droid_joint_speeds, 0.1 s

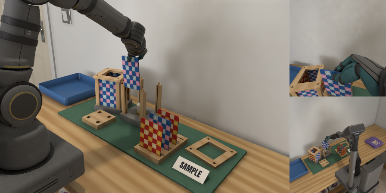R joints -1 11 -10 113 -105 -37 139, 539 69 277, 9 69 -72, 99 -14 -1, 0, tips 13 32 104, 18 43 106, 3 45 105. Torso joints 574. Base. Camera -167 -582 559, 71 58 -41, 64 -77 3

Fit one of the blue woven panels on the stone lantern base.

[0.04, -0.01, -0.02, 0.05, 0.06, -0.01, -0.11, 0.99, 0.000, 0.000, 0.000, 0.000, 0.000, 0.000, 0.000, 0.000, 0.000, 0.000, 0.000, 0.000, 0.00]
